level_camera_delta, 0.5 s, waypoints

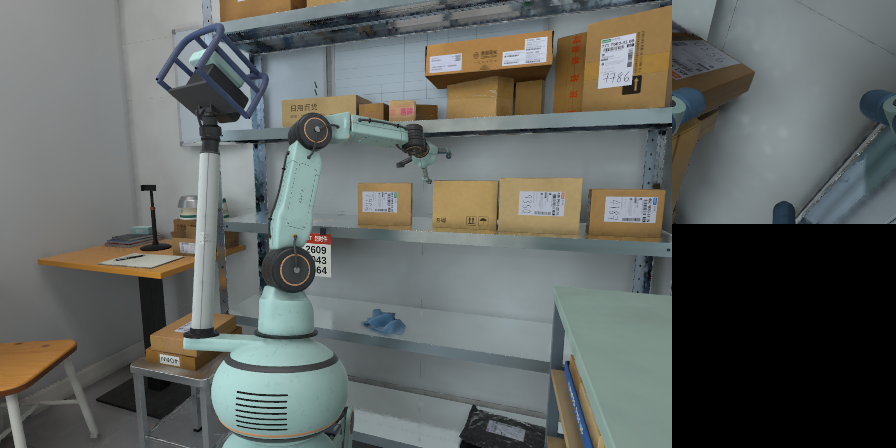R 353 15 1531, 45 32 84, 20 -95 26, 110, tips 0 -64 147, 54 31 147, -54 31 147. Base. Camera 1169, 0 15 99, 100 2 0

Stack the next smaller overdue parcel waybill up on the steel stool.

R512501499513522513479t500508500i484490499m516491499 B500500500
